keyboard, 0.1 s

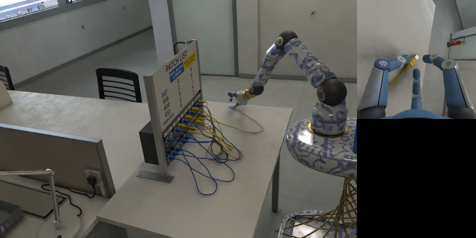R 229 900 1805, -44 62 65, 55 -39 74, 32, tips 0 -24 147, 21 12 147, -21 12 147. Base. Camera 938, -6 47 88, 99 12 0

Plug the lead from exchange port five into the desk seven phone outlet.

> a1 f5 w2 x1
